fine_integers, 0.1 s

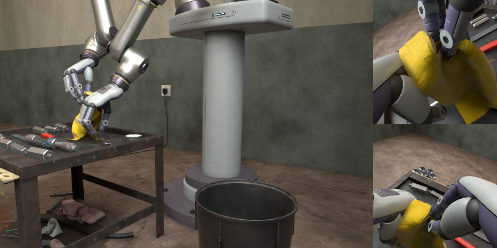R 550 -145 143, 1 33 -94, 98 17 7, 0, tips 17 44 138, 23 61 140, 6 60 140, -12 50 133. L 542 -94 49, -1 -21 -98, -100 0 1, 27, tips 16 -30 137, 24 -73 138, 5 -73 138, -14 -74 134. Camera 1004 777 211, -70 -70 -15, -70 71 0
54959,-14502,14266,-18581,-22419,-3882,0,1681,4388,13769,2324,6112,13973,550,5951,14009,-1170,5019,13304,54225,-9366,4943,21017,-21075,2197,2657,1637,-3008,13656,2439,-7282,13814,550,-7347,13805,-1385,-7411,13389

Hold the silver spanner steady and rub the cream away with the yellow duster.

55206,-14076,13074,-18595,-22425,-3893,60,1880,6407,13051,2221,4487,13372,550,4878,13443,-1162,5011,13254,52849,-7968,6085,20291,-21730,1031,2689,1646,-3050,13657,2445,-7288,13812,550,-7353,13801,-1395,-7417,13386
